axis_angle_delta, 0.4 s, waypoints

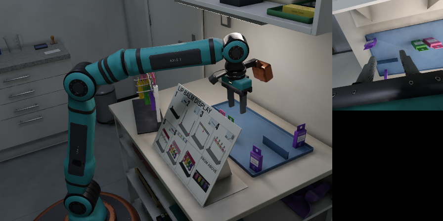R 587 -444 247, 6 -3 -100, 11 99 -2, 53. Base. Camera -151 -1142 809, 46 74 -49, 82 -56 -8

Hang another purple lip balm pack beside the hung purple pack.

position: 1.2 -9.3 -10.9; rotation: 0.26 0.64 0.72 5.0
